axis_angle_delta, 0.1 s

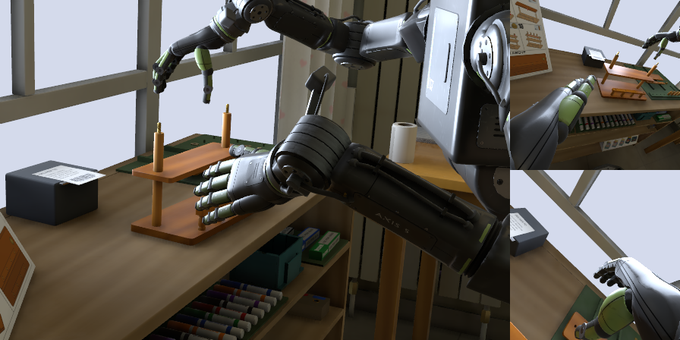R 518 -345 194, 11 -4 -99, 97 -19 12, 82, tips 15 -2 125, 21 95 125, 4 95 126, -13 96 122, -27 97 106. L 336 202 158, -34 -74 -57, -93 37 7, 30, tips 56 -104 74, 27 -144 97, 4 -154 102, -18 -145 98, -40 -123 85. Base. Camera 372 1247 469, 0 -97 -26, -100 -1 6

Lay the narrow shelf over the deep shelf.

right position: 1.3 -1.5 -0.8; rotation: 0.08 -0.94 0.32 1.3; gripper: 8.2; thumb: 0.0 0.0 0.0; index: 0.0 -0.1 0.1; middle: 0.0 0.0 0.0; ring: 0.0 0.0 0.0; little: 0.0 0.0 0.1
left position: 0.0 0.0 0.0; gripper: 3.0; thumb: 0.0 0.0 0.1; index: 0.0 0.0 0.0; ring: 0.0 0.0 0.0; little: 0.0 0.0 -0.1
base: 0.0 0.0 0.0
